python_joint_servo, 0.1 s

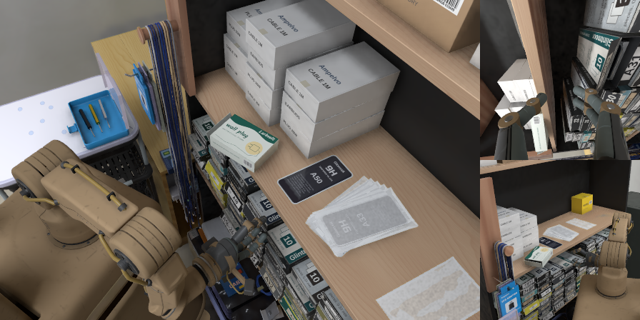R joints 97 75 113 67 105 -41, 246 -294 299, 95 -29 -8, -7 2 -100, 36, tips 0 -25 122, 10 25 123, -10 25 123. Torso joints 378. Camera -132 -469 1029, 54 32 -78, 51 -86 0
arm.servo_j([1.697, 1.303, 1.975, 1.174, 1.835, -0.716])
arm.gripper.move(0.036)
arm.move_thumb(0.000, -0.025, 0.122)
arm.move_index(0.010, 0.025, 0.123)
arm.move_middle(-0.010, 0.025, 0.123)
torso.move(0.378)

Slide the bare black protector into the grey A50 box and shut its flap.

arm.servo_j([1.572, 1.165, 2.188, 1.343, 1.862, -0.788])
arm.move_thumb(0.000, -0.026, 0.122)
